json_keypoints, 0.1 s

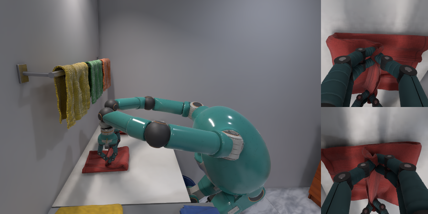R 628 -53 836, -1 4 -100, -100 -10 0, 0, tips 0 -6 145, 12 7 147, -12 8 147. L 624 81 839, -1 -5 -100, 100 8 -1, 0, tips 0 8 146, 12 -6 147, -12 -6 147. Base. Camera 474 868 1356, -11 -95 -29, -99 10 6
{"right": {"points": [628.7, -58.5, 956.1, 637.8, -52.4, 836.2, 617.9, -54.4, 836.2], "thumb": [0.0, -6.4, 145.5], "index": [11.5, 7.4, 146.7], "middle": [-11.5, 7.7, 147.0]}, "left": {"points": [624.6, 86.2, 958.4, 633.7, 81.4, 838.4, 613.8, 79.7, 838.6], "thumb": [0.0, 8.5, 145.6], "index": [11.5, -5.7, 146.6], "middle": [-11.5, -6.0, 147.2]}, "base": [0.0, 0.0, 0.000]}

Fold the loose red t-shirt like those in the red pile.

{"right": {"points": [630.1, -58.0, 956.1, 640.1, -52.4, 836.3, 620.2, -54.3, 836.2], "thumb": [0.0, 22.1, 127.2], "index": [11.5, -14.6, 134.5], "middle": [-11.5, -15.8, 134.3]}, "left": {"points": [625.0, 87.1, 958.4, 635.2, 81.8, 838.5, 615.2, 80.2, 838.5], "thumb": [0.0, -19.8, 127.6], "index": [11.5, 16.6, 134.2], "middle": [-11.5, 17.9, 134.2]}, "base": [0.0, -0.1, 0.000]}
